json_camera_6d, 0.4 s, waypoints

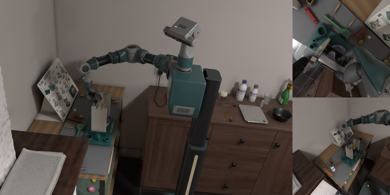R -289 13 1773, 74 59 31, -67 62 41, 17, tips 14 31 124, 23 63 125, 6 63 125, -10 43 56, -22 42 51. Base. Camera 1194, 10 -85 -52
{"arm": {"position": [-0.289, 0.013, 1.773], "rotation": [-0.052, 0.512, -0.858, -0.667, 0.621, 0.411], "gripper": 0.017, "thumb": [0.014, 0.031, 0.124], "index": [0.023, 0.063, 0.125], "middle": [0.006, 0.063, 0.125], "ring": [-0.010, 0.043, 0.056], "little": [-0.022, 0.042, 0.051]}, "base": [0.000, 0.000, 0.000]}

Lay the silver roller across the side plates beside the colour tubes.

{"arm": {"position": [-0.289, 0.014, 1.772], "rotation": [-0.052, 0.513, -0.857, -0.666, 0.621, 0.413], "gripper": 0.023, "thumb": [0.014, 0.028, 0.124], "index": [0.023, 0.066, 0.126], "middle": [0.006, 0.066, 0.125], "ring": [-0.010, 0.043, 0.056], "little": [-0.021, 0.042, 0.051]}, "base": [0.000, 0.000, 0.000]}
